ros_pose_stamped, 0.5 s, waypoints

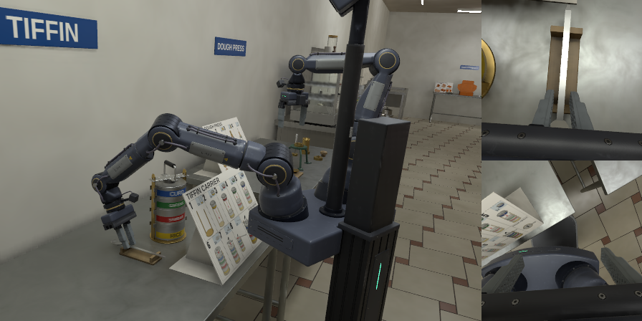R 281 -101 433, 0 0 -100, 0 -100 0, 110. L 407 512 38, -39 -19 -90, -43 90 0, 22. Base. Camera -731 1037 684, 72 -64 -26, -64 -76 7
right_pose: {position: {x: 0.2806, y: -0.1005, z: 0.4327}, orientation: {x: 1.000, y: 0.000, z: -0.001, w: 0.001}}
right_gripper: {position: 0.1100}
left_pose: {position: {x: 0.4067, y: 0.5123, z: 0.0376}, orientation: {x: 0.213, y: -0.952, z: 0.050, w: 0.215}}
left_gripper: {position: 0.0220}
base: {forward: 0.0000, left: 0.0000, turn_left: 0.000}

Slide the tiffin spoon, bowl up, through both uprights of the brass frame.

right_pose: {position: {x: 0.2807, y: -0.1004, z: 0.4327}, orientation: {x: 1.000, y: 0.000, z: -0.002, w: 0.001}}
left_pose: {position: {x: 0.4064, y: 0.5113, z: 0.0473}, orientation: {x: 0.213, y: -0.952, z: 0.050, w: 0.215}}
left_gripper: {position: 0.0000}
base: {forward: 0.0000, left: 0.0001, turn_left: 0.000}
